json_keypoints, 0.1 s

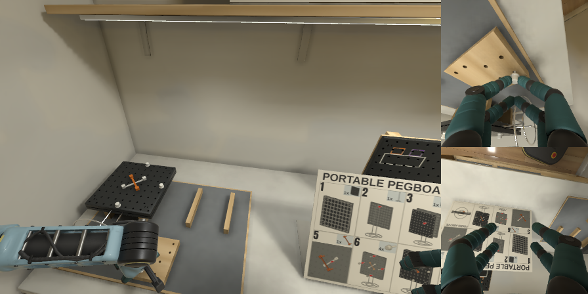R 382 -213 1155, 32 11 -94, -32 95 0, 55, tips 19 -36 131, 19 35 131, -19 36 131, -19 -36 131. L 324 343 919, 17 41 -89, -92 38 0, 7, tips 19 12 130, 19 -11 130, -19 -6 128, -19 6 128. Base. Head 21 34. Camera 135 32 1485, 77 30 -57, 36 -93 0
{"right": {"points": [343.7, -225.9, 1267.8, 394.3, -248.6, 1154.9, 370.1, -177.4, 1154.8], "thumb": [18.6, -36.0, 131.1], "index": [18.6, 35.4, 131.1], "middle": [-18.6, 35.6, 130.8], "ring": [-18.6, -35.5, 130.6]}, "left": {"points": [303.8, 293.6, 1025.9, 312.1, 348.2, 918.5, 336.7, 337.9, 918.5], "thumb": [18.9, 11.8, 129.9], "index": [18.6, -11.1, 130.3], "middle": [-18.6, -5.7, 127.9], "ring": [-18.6, 5.6, 127.9]}, "base": [0.0, 0.0, 0.000], "head": [0.369, 0.599]}

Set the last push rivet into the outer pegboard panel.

{"right": {"points": [343.5, -225.9, 1267.9, 394.1, -248.6, 1154.9, 369.8, -177.1, 1154.9], "thumb": [18.6, -36.2, 131.1], "index": [18.6, 35.7, 131.1], "middle": [-18.6, 35.4, 130.7], "ring": [-18.6, -35.2, 130.7]}, "left": {"points": [303.8, 293.5, 1025.6, 315.1, 346.8, 918.3, 333.6, 339.1, 918.2], "thumb": [18.9, 1.8, 125.7], "index": [18.6, 5.9, 122.6], "middle": [-18.6, 5.3, 122.6], "ring": [-18.6, -4.4, 123.1]}, "base": [0.0, 0.1, 0.000], "head": [0.368, 0.600]}
